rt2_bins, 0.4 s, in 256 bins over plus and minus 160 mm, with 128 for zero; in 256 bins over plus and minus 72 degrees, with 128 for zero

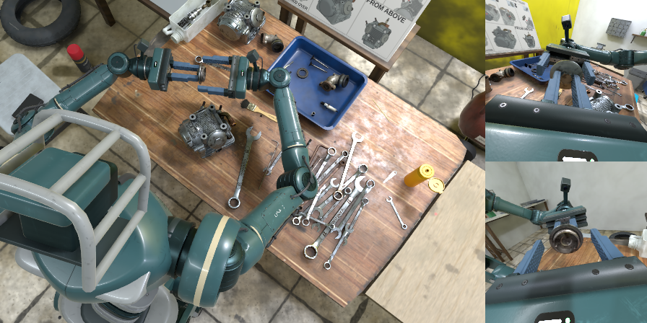R 524 -12 177, -21 98 -1, 98 21 1, 84. L 518 14 175, 21 -98 -2, -98 -21 -1, 21. Base. Camera 18 -276 1098, 30 8 -95, 31 -95 2

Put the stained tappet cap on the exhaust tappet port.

0 129 120 129 128 127 128 31 128 128 128 128 128 128 231 128 128 128
